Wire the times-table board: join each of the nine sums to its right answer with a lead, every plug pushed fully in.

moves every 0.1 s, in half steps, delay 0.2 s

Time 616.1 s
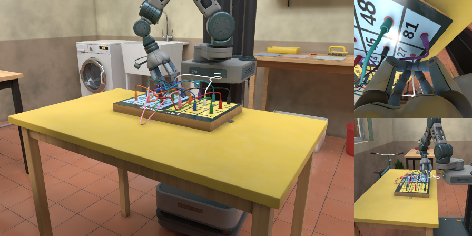C518 R492564578543590492576469557010t500488654i509500652m500518657r482500657e508448584

hold
hold
hold
hold
hold
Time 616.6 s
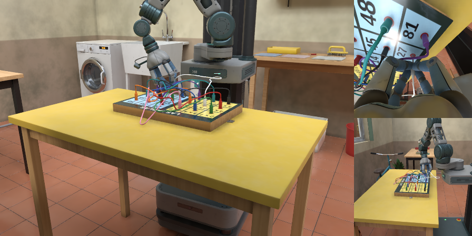C518 R492564578543590492576469557010t500488654i509500652m500518657r482500657e508448584

hold
hold
hold
hold
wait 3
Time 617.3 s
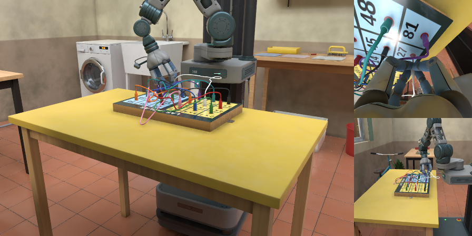C518 R492564578543590492576469557010t500488654i509500652m500518657r482500657e508448584

hold
hold
hold
hold
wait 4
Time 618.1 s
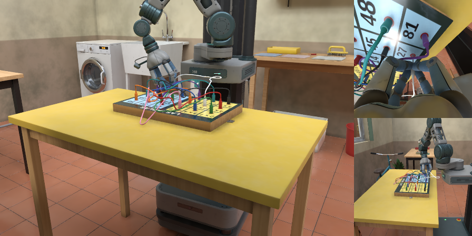C518 R492564578543590492576469557010t500488654i509500652m500518657r482500657e508448584

hold
R496508500
R494516500
R498516500
R504512500
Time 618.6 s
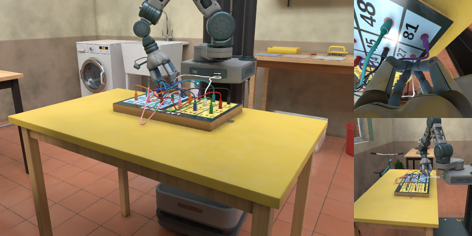C518 R491565578543590492576469557010t500488654i509500652m500518657r482500657e508449584

R508510497
R508510497
R508508497
R506506500
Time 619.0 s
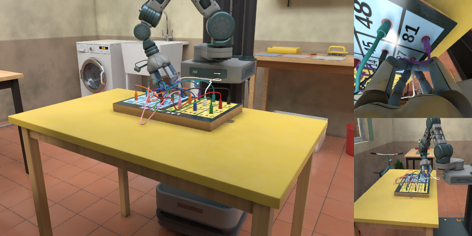C518 R492568578543590492576469557010t500488654i509500652m500518657r482500657e506450584

R502506500r518500491
R498506500500500502500
R496502500501500510500
R494498500503500522500
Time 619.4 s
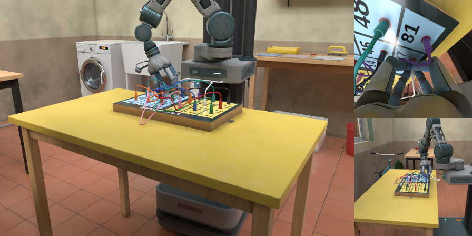C518 R493569578542590492577469556010t500488654i509500652m500517657r482500657e505450584

R492496501506500532500
R492496503508500536500t500505498
R492498503506500526500
hold
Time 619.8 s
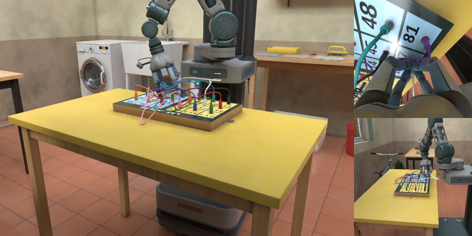C518 R492568578527596494581481556010t500488654i508500652m500518657r482500657e513447583

Rm500483491
hold
hold
hold
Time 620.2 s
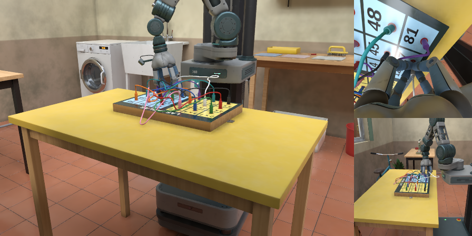C518 R491568578520598496582486556010t500489654i508500652m500518657r483500657e519445583

R496500500503500518500
R496500500506500532500
R498500502506500530500
R496502502505500522500
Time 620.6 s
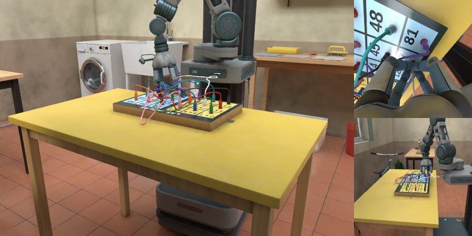C518 R491568578513599497583491556010t500489654i508500652m500518657r483500657e522444583

R494504502
R496506500
hold
Rm500483491
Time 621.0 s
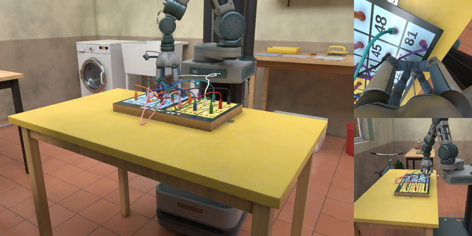C518 R491568578501600500583499556010t500489654i508500652m500517657r483500656e529442583

hold
hold
hold
R494504500t500511494i484500490m500474485r526500485
R492504501t500519487i473500479m500463473r537500473
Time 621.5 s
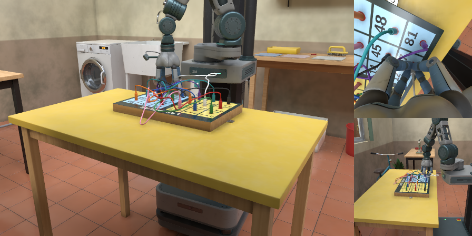C518 R491568578501600500583499556010t500489654i508500652m500517657r483500656e529442583

R492506503t500520486i472500478m500461471r539500471e500506504
R494510502i472500477m500461470
R496512502r539500471
R494516500
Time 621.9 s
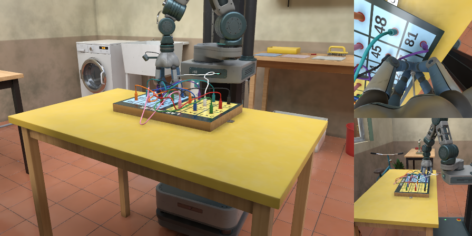C518 R491569578501600500583499556007t500490653i507500652m500516656r484500656e529443583

R494522500i473500478m500462471
R496526502
R496526500
R496528500
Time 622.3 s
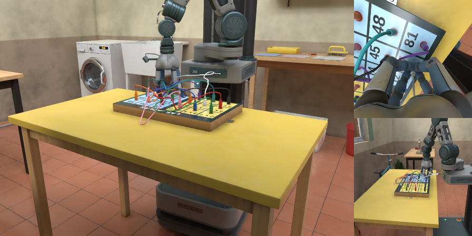C518 R490571578501600500583499556006t500490653i507500652m500516656r484500656e527444583

R496530500
hold
R496528500m500464473
R496526500
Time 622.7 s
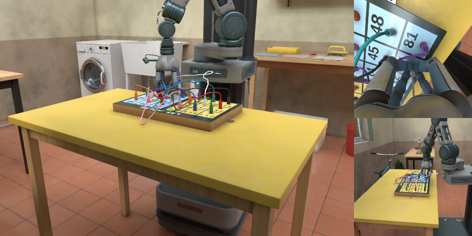C518 R490571579501600499583499556005t500490653i507500651m500514655r484500656e526444583

R496518498
R496510498
R496504500
R496500500
Rr539500470
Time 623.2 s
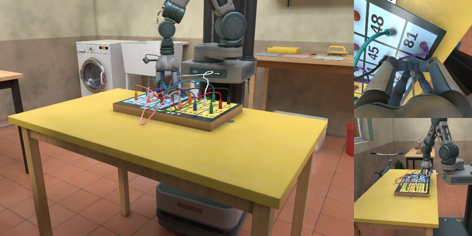C518 R490571579501600499583499556005t500490653i507500652m500514655r484500656e526444583

hold
Ri472500478
hold
hold
R494498500
R494496500
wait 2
R498498500t500516489i475500481m500467476r536500474
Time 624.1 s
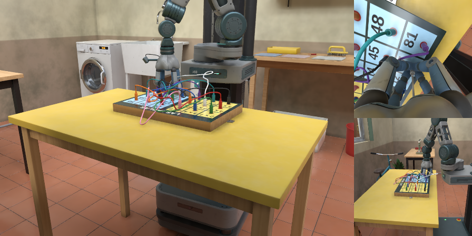C518 R490571579501600500583499556005t500490653i507500652m500515655r484500656e527444583

R500500500t500504496i491500493m500483489r520500487
R500500500500502502500t500490502i510500503m500503499r499500498
Rt500485504i518500505m500511502r491500501
Rm500512502r490500501
R500498500t500491503i512500504m500511503r491500502
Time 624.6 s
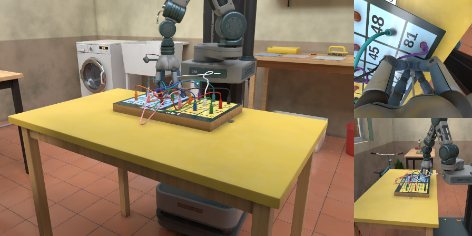C518 R490571579500600500584500555017t500482655i514500654m500518655r481500656e527444583

R500496500i505500502m500504502r497500501
R500492500t500497501m500500501
R500484500m500498500
R500472500
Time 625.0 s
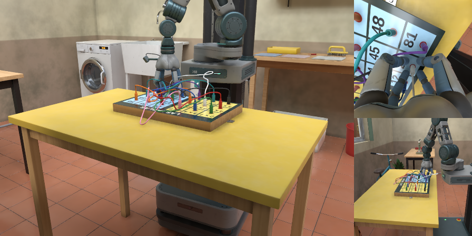C518 R490570579500600500584500555034t500474657i525500657m500527658r473500658e528444583

R500456500t500501500
R500440500
R500424500
R500414500t500501500
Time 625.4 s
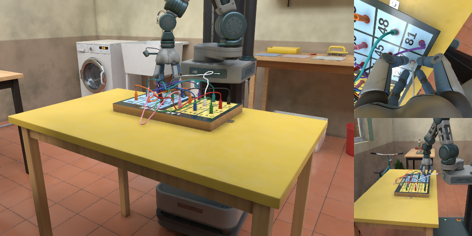C518 R490563579500600500584500555033t500473658i525500658m500526658r474500658e533441584

R500410500
R498412500t500495500i506500500m500506500r495500500
R498422500t500487500i513500500m500513500r487500500
R498436500
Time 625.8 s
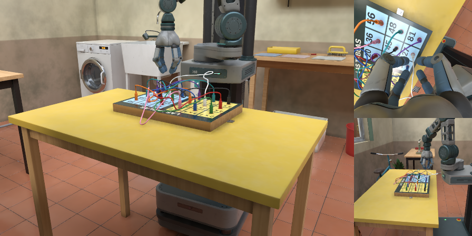C518 R491544578499600500583501555032t500474658i526500658m500526658r474500658e548437585

R500454500i509500500
R500472500
R498486500
hold
